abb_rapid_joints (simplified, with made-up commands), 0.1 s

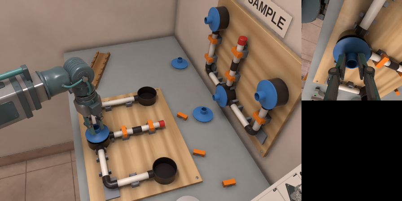R joints -19 88 7 7 -7 -87 79, 512 132 948, 6 -11 -99, 86 50 0, 23. Torso joints 696. Base. Camera 525 -455 1662, 20 66 -72, 96 -28 1
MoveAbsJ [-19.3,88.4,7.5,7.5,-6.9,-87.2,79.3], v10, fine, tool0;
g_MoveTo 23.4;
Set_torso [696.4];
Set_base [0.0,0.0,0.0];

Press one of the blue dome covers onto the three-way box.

MoveAbsJ [-19.4,88.1,7.8,7.9,-6.9,-86.9,79.5], v20, fine, tool0;
g_MoveTo 13.2;
